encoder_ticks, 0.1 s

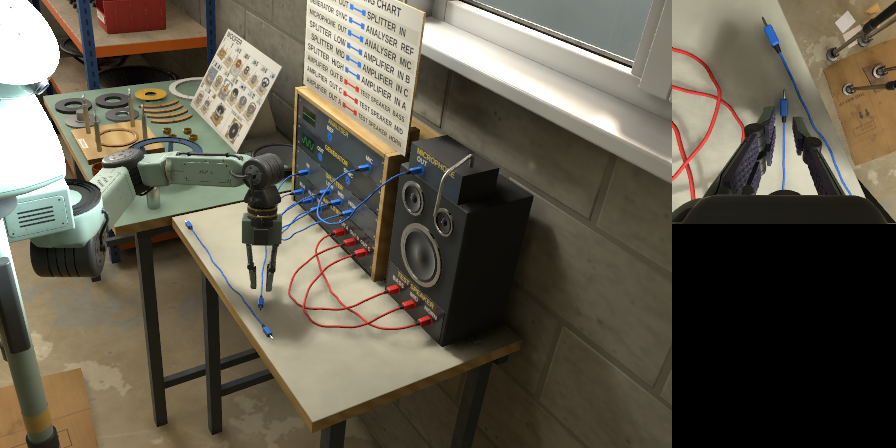R joints -63 83 77 123 -102 -98 56, 602 -24 53, -10 -20 -98, -89 46 0, 21. Torso joints 615. Base. Camera 69 -1115 954, 47 71 -52, 86 -51 7
1329,2995,2920,3448,883,934,2687,21,615,0,0,2048

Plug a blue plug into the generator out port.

1329,2991,2925,3448,889,936,2688,21,615,0,0,2048
